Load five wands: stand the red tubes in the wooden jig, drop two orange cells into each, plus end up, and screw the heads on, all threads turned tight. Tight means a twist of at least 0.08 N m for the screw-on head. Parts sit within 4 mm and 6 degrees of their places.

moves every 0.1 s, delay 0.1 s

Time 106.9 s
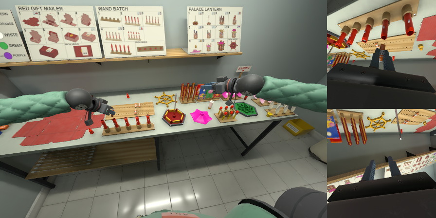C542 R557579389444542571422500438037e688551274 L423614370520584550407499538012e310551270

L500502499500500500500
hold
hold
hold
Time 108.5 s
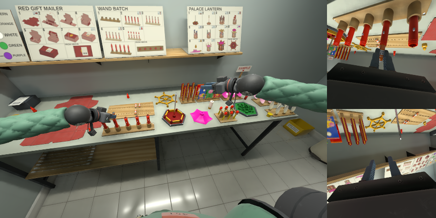C542 R557579389444542571422500438037e688551274 L423620369527567569407500536012e307560262

L498503495521500492500
L499502495518501493500e498517482
L499500496510501496500
hold
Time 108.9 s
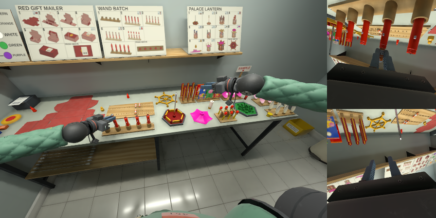C542 R557579390444542571422500438037e689550274 L422620368533543584407500537012e305567250

hold
hold
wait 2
L501499499
hold
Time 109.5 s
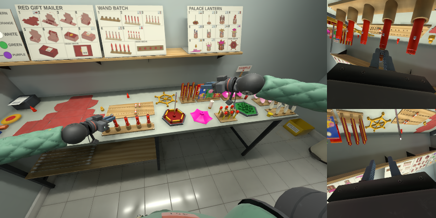C542 R557579389444542571422500438037e688551274 L422620368534542584407500537012e304568249

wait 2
L500499499500500500510
L500499499500500500509
hold
L499498499
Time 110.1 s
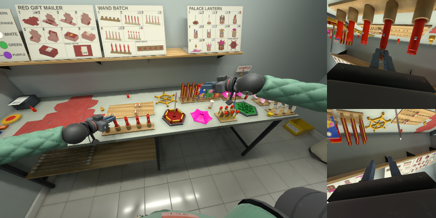C542 R557579389444542571422500438037e688551274 L423620368534542584407500537021e305568250

hold
hold
L500496499
L500487499
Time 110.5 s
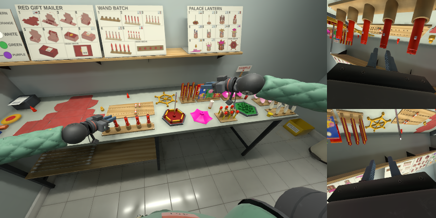C542 R557579389444542571422500438037e688551274 L422620368534542584407500537021e305568249

L501482501498500500500
L504485507494499500500
L507493516488498500500
L511504527480498500500
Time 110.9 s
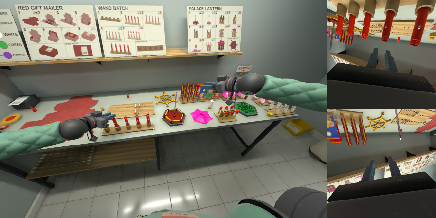C542 R557578390444542571422500438037e689551274 L423615369533545583407502536021e305565252

L515512534474497500500
L518516539470496500500e525476576
L518517539468495501500e533477579
Re499496503 L519516541466494503500e540485581
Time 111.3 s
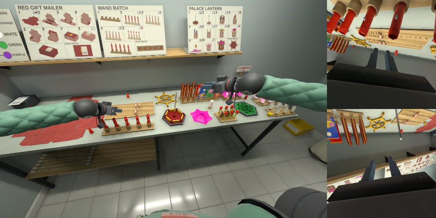C542 R557579390444542571422500438037e688551274 L429620383530571563405514530021e312558276

L520516541465493504500
L519516541465492504500
L519514540466492505500
L519514540466492506500
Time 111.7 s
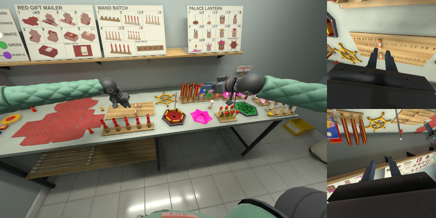C542 R557579389444542571422500438037e688551273 L437627401521595523402519511021e330553307

L517512538469492507500
L516510536471492508500e575507560
L515511533474494508500
L511515529480495507500
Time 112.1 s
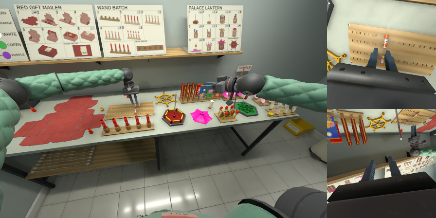C542 R557579389444542571422500438037e688551273 L445633418511597478401510493021e359554334

L506521523487497505500
L500523515494498503500
L497519508
L496510503
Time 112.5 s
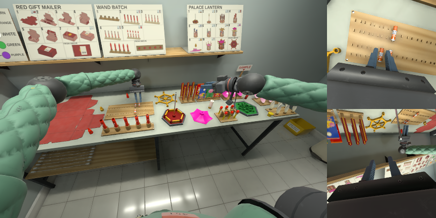C542 R556578388444542571422500438037e687550272 L449641428506590457401500487021e379561346

hold
hold
hold
L498506499
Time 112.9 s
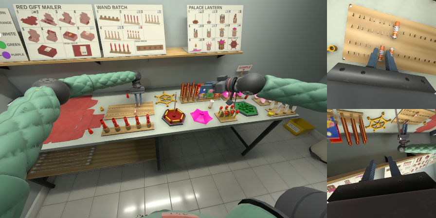C542 R557578388444542571422500438037e688551272 L448643429506591458401500486021e381562346

L498512499e511508504
L498514499500501500500
L498511500
L498507499
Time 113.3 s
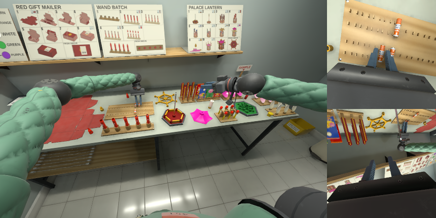C542 R556578388444542571422500438037e688550272 L448648429505591458401500487021e382564347

L499502498501500500479
hold
hold
hold
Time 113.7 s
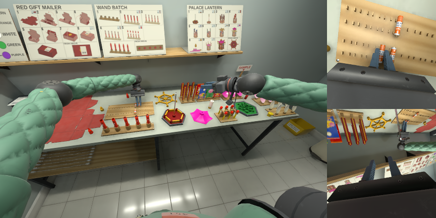C542 R556578388444542571422500438037e688550273 L448650430505591459401500487013e382565347

L499498499
L499490499
L499479498
L498465495502501499500
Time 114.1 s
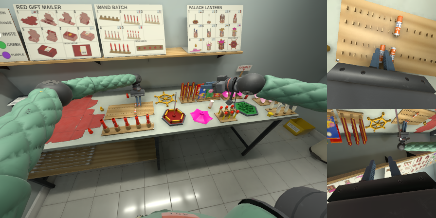C542 R556578388444542571422500438037e688550272 L448649429505591459401500487012e382564346

L496457490504502498500e485479493
L490462477510504497500e464477481
L485471463516506495500e445481469
L480478454520509494500e436486457
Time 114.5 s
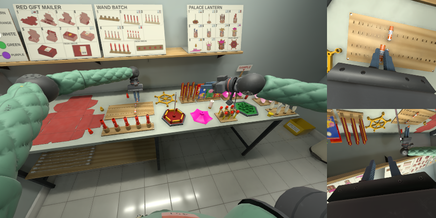C542 R556579388444542571422500438037e688551272 L446634424506594466400503491012e370555341

L478480450523510494500e435490450
L478479448524511494500e437492444
L479479447525511495500e443494441
L478480446525511497500e447498437
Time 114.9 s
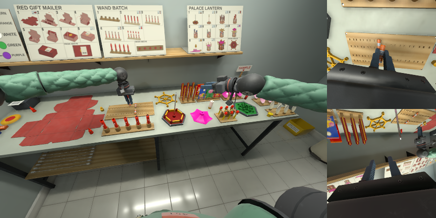C542 R557579388444542571422500438037e688551273 L437625405511599497401511508012e341548319

L477478445526511498500e449501431
L478478446526511499500e456503430
Re498497506 L479479449524510500500e462506431
L483485457520508500500e470509439
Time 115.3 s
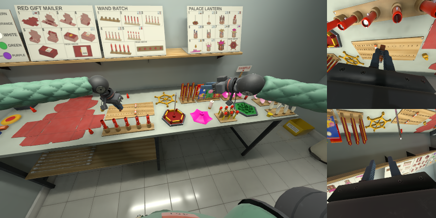C542 R557579389444542571422500438037e688551273 L428616383517593532404508527012e319547290

L488490470514506500500
L493504483508503501500
L497512494
L499510498501500500500
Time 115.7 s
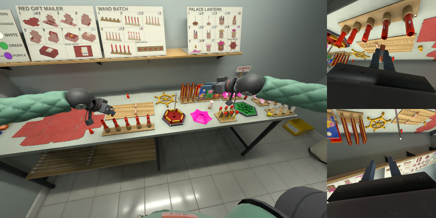C542 R557579390444542571422500438037e689551274 L423614370520584551407500537012e310551271

L500503499
hold
hold
L500502498
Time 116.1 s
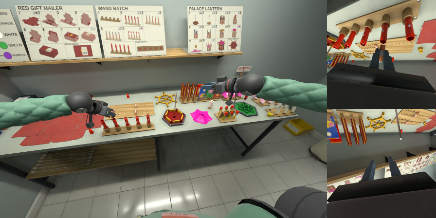C542 R557579389444542571422500438037e688550273 L423616369520584551407500537012e309552270

L500505498499501500500
L500506499
L500505500500500499500
L500503500503500498500
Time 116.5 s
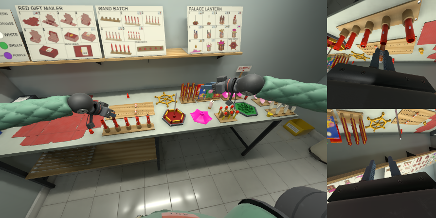C542 R557579389444542571422500438037e688550274 L423618369520584550407500538012e309553270

L500501500506500498500
L499500499512500496500
L499500497518500493500
L498500496521500491500
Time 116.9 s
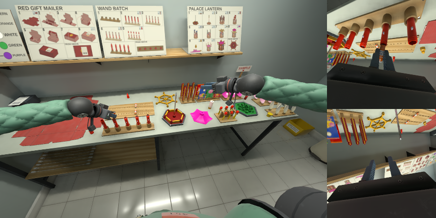C542 R557579389444542571422500438037e688551273 L423620370523579557407500537012e308556267

L498500495522500491500
L497502495522500491500
L498502495521500492500
L499501496514500495500
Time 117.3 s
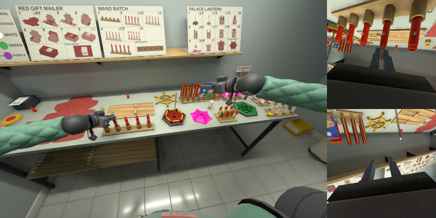C542 R557579389444542571422500438037e688550274 L423620368531554578407500537012e305565253

hold
hold
hold
L500499499500500500510
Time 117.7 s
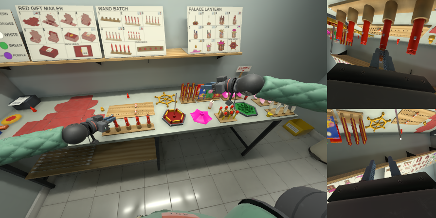C542 R557579390444542571422500438037e688550274 L422621368534543584407500537012e305569249

L499499499500500500509
hold
hold
hold
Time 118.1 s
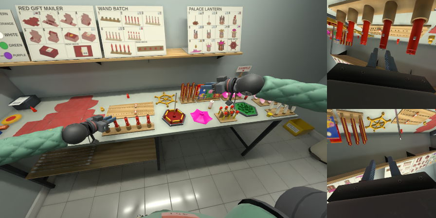C542 R557579389444542571422500438037e688550274 L422621368534543584407500537021e305569249

hold
L500498499
L500491499e500495504
L500482499e499492502
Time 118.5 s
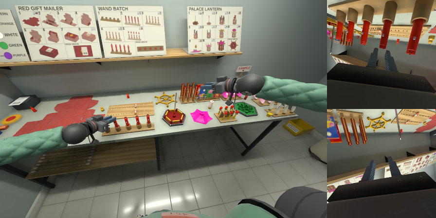C542 R557579389444542571422500438037e688550274 L422621368534543584407500537021e305569249

L502482503496500499500e501490509
L505488508490499499500e503488521
L509500515483498500500e507486538
L512510521476497500500
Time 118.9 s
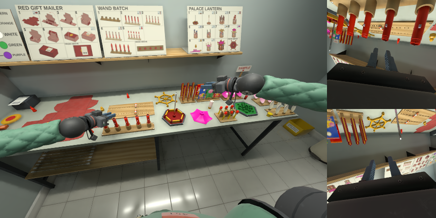C542 R557578390444542571422500438037e688550274 L423614370534548581407503537021e305564253

L513515524472497500500
L514517526468495501500
L515517526466494503500
L517516527465493503500e536496574
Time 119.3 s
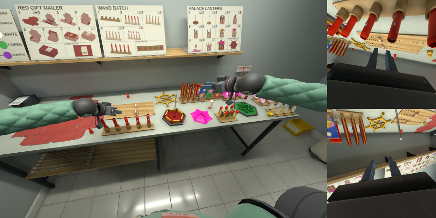C542 R557579389444542571422500438037e688550274 L429621380529576558405516528021e312557275

L518516528462492504500e544510576
L518518528461491506500e552508578
L518516529461491507500
L517516529462491509500
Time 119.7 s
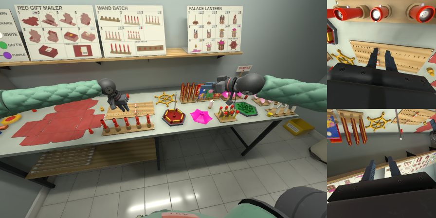C542 R557579389444542571422500438037e688550273 L436629392519597512402518507021e329557306

L516512528465491510500
L513515524473493508500
L507520519483495506500
L500522513492498503500e531514521
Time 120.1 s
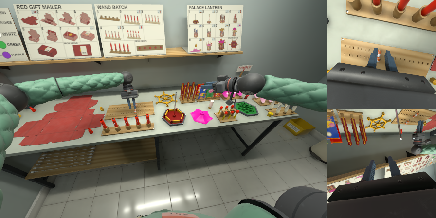C542 R557579388444542571422500438037e688550272 L443635404508593465401504489021e354559331

L498520509e521511514
L498512504
hold
hold
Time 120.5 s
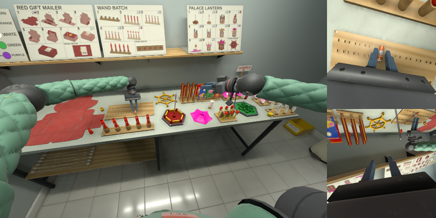C542 R557579388444542571422500438037e688550272 L443644408506590458401501487021e362563336

hold
L499505499500500501500
L498511499
L499514500
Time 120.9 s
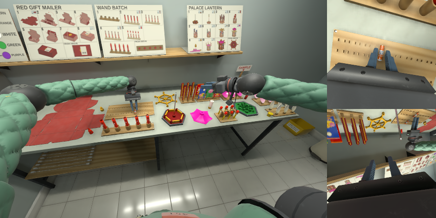C542 R557579388444542571422500438037e688550273 L443644409506591458401500487021e362563336

L499512500
L499507499
L499502499501500500479
hold
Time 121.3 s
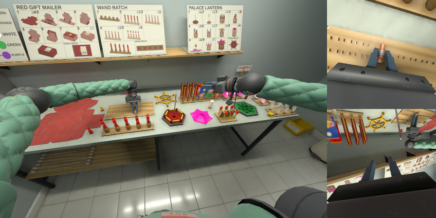C542 R557579388444542571422500438037e688550272 L443650409505590458401500487021e363566336

hold
hold
L499498499
L499491498
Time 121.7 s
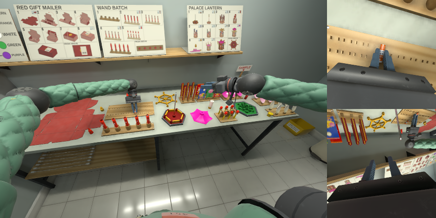C542 R557579389444542571422500438037e688550273 L443650409505591458401500487012e363566336

L499481498
L498468497501500500500e499487500
L495459494503501499500e492482496
L488461486509503497500e476481484
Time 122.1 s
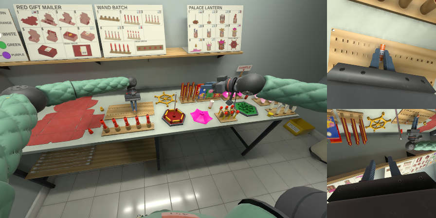C542 R557579388444542571422500438037e688550272 L443643408505591459401500487012e361563335

L479470476515506495500e460484470
Re498496507 L471475467521509494500
L467478462524511494500
L465478460526512494500
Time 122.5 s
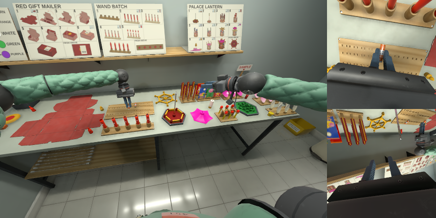C542 R557578388444542571422500438037e688550272 L435629399508597478400507496012e343553321

L465479460526512495500
L465478460527512497500
L467478461526511498500
L468479462525511499500
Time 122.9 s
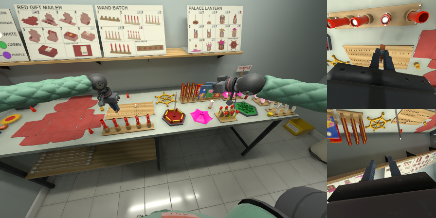C542 R557578389444542571422500438037e688551273 L420620383514598516402512518012e319552290

L468479463525510500500
L474484470520508501500
L483493480513505501500
L491504490507503501500
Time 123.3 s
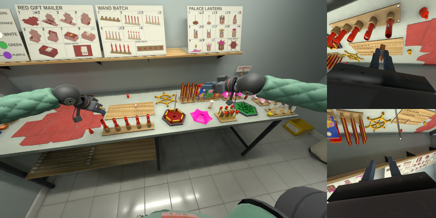C542 R557578389444542571422500438037e689551274 L408612370519587545406503534012e306554259

L497512497503501500500
L500509499
L500503499
hold
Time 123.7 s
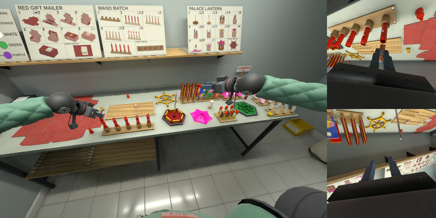C542 R557579390444542571422500438037e688550274 L405616367520584551407500537012e304556252

hold
L500502498
L501505499
L501506499
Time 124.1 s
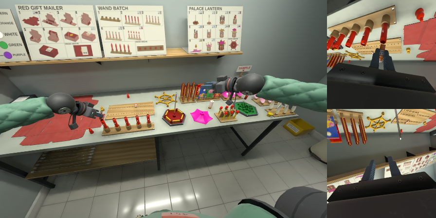C542 R557579389444542571422500438037e688550274 L406616367520584551407500537012e304556252

L501504500
L500502500502500499500
L500500501506500497500
L500500499512500495500
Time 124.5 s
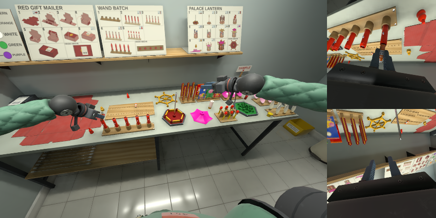C542 R557579389444542571422500438037e688550274 L406619367520583552407500537012e304557252

L499500497518500493500
L498500495521500492500
L497500495521500492500
L498501495520500492500
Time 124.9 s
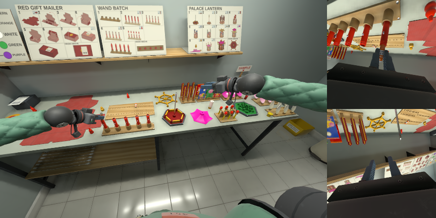C542 R557579389444542571422500438037e688550274 L406619367527567569407500537012e303560241

L499502495518500493500
L500501496514500494500
L500500497508501497500
hold
